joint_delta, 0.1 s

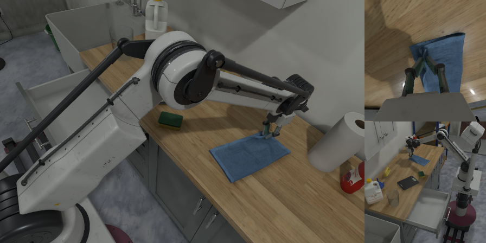R joints 12 52 118 0 90 6, 827 -167 943, 0 0 -100, -30 -95 0, 6. Torso joints 334. Base. Camera 137 -304 1633, 49 43 -76, 75 -65 11

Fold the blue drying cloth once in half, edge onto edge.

R495509503500500484534
